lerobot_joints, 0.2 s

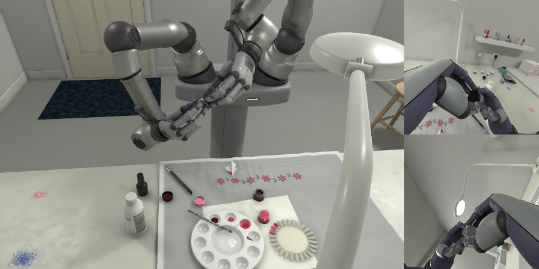R joints 16 62 118 -80 -107 99, 514 -116 972, -21 75 62, 98 17 13, 22, tips 16 30 137, 24 67 138, 5 70 139, -11 28 71. L joints -39 31 117 41 -27 10, 506 -92 991, 25 -71 -65, -97 -23 -13, 27, tips 16 -29 137, 24 -72 138, 6 -72 138, -11 -30 85. Camera 1174 -88 1372, -80 -3 -60, -4 100 1
{"right_j1.pos": 15.9, "right_j2.pos": 61.8, "right_j3.pos": 117.7, "right_j4.pos": -79.8, "right_j5.pos": -107.4, "right_j6.pos": 99.1, "right_grip.pos": 21, "right_thumb_x.pos": 15.7, "right_thumb_y.pos": 30.1, "right_thumb_z.pos": 137.0, "right_index_x.pos": 23.8, "right_index_y.pos": 66.9, "right_index_z.pos": 138.3, "right_middle_x.pos": 5.5, "right_middle_y.pos": 69.9, "right_middle_z.pos": 139.0, "right_ring_x.pos": -11.0, "right_ring_y.pos": 28.1, "right_ring_z.pos": 70.8, "left_j1.pos": -39.2, "left_j2.pos": 30.8, "left_j3.pos": 116.9, "left_j4.pos": 40.6, "left_j5.pos": -27.1, "left_j6.pos": 10.2, "left_grip.pos": 25, "left_thumb_x.pos": 16.3, "left_thumb_y.pos": -29.0, "left_thumb_z.pos": 136.8, "left_index_x.pos": 24.3, "left_index_y.pos": -71.7, "left_index_z.pos": 137.5, "left_middle_x.pos": 5.5, "left_middle_y.pos": -72.5, "left_middle_z.pos": 137.8, "left_ring_x.pos": -10.9, "left_ring_y.pos": -29.7, "left_ring_z.pos": 84.9}

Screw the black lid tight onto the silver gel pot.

{"right_j1.pos": 15.8, "right_j2.pos": 61.8, "right_j3.pos": 117.8, "right_j4.pos": -79.8, "right_j5.pos": -107.4, "right_j6.pos": 99.0, "right_grip.pos": 7, "right_thumb_x.pos": 18.7, "right_thumb_y.pos": 52.5, "right_thumb_z.pos": 130.5, "right_index_x.pos": 22.8, "right_index_y.pos": 55.8, "right_index_z.pos": 134.5, "right_middle_x.pos": 5.5, "right_middle_y.pos": 57.8, "right_middle_z.pos": 134.0, "right_ring_x.pos": -10.9, "right_ring_y.pos": 28.2, "right_ring_z.pos": 70.5, "left_j1.pos": -39.2, "left_j2.pos": 30.9, "left_j3.pos": 116.8, "left_j4.pos": 40.6, "left_j5.pos": -27.2, "left_j6.pos": 10.2, "left_grip.pos": 11, "left_thumb_x.pos": 17.1, "left_thumb_y.pos": -42.0, "left_thumb_z.pos": 133.7, "left_index_x.pos": 24.3, "left_index_y.pos": -66.1, "left_index_z.pos": 136.7, "left_middle_x.pos": 5.5, "left_middle_y.pos": -66.4, "left_middle_z.pos": 136.0, "left_ring_x.pos": -10.9, "left_ring_y.pos": -28.8, "left_ring_z.pos": 80.1}
